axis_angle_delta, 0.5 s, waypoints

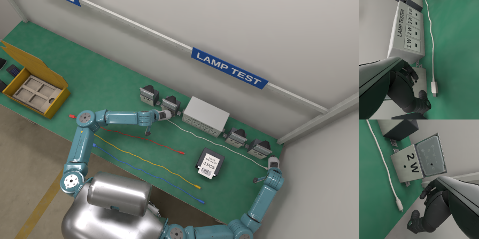R 680 -574 62, 11 -42 -90, 97 26 0, 21, tips 17 22 106, 17 72 108, 6 44 74. L 676 90 44, 33 28 -90, -64 77 0, 20, tips 17 -23 106, 17 -71 107, 6 -44 74. Base. Camera 238 -148 1289, 34 11 -93, 45 -89 6

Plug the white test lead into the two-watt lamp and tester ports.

right position: 0.0 0.1 -2.0; rotation: -0.01 -0.53 0.85 0.2; gripper: 2.1; thumb: 0.0 0.0 0.0; index: 0.0 0.0 0.0; middle: 0.0 0.0 0.0
left position: -0.1 0.1 0.0; thumb: 0.0 0.0 0.0; index: 0.0 0.0 0.0; middle: 0.0 0.1 0.0
base: 0.0 0.0 0.0
